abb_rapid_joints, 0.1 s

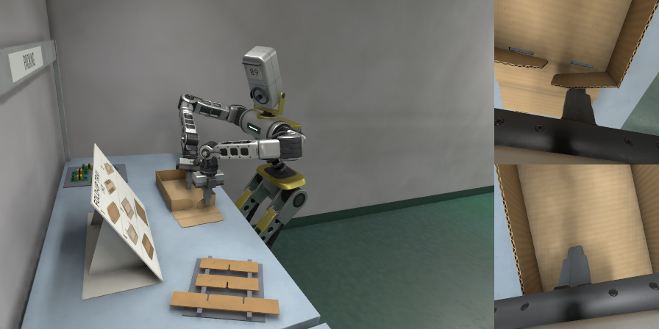R joints 103 18 -115 101 91 -41 -6, 448 43 18, 19 42 -89, 98 -7 18, 0. L joints 108 49 -115 102 100 -77 -45, 446 232 40, 0 0 -100, -100 8 0, 0. Torso joints 297. Base. Camera 901 1179 615, -51 -78 -36, -85 52 9
T_ROB_R: MoveAbsJ [103.5,18.5,-115.5,100.7,91.1,-40.7,-5.7], vmax, fine, tool0;
T_ROB_R: g_MoveTo 0.0;
T_ROB_L: MoveAbsJ [108.4,48.8,-115.0,102.4,99.7,-77.1,-44.5], vmax, fine, tool0;
T_ROB_L: g_MoveTo 0.0;
Set_torso [297.5];
Set_base [0.0,0.0,0.0];

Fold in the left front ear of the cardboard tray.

T_ROB_R: MoveAbsJ [101.9,17.4,-116.2,99.2,90.5,-39.9,-6.0], vmax, fine, tool0;
T_ROB_R: g_MoveTo 0.1;
T_ROB_L: MoveAbsJ [108.4,42.2,-115.1,102.0,101.1,-75.3,-38.5], vmax, fine, tool0;
Set_torso [296.4];
Set_base [0.0,-0.1,0.0];
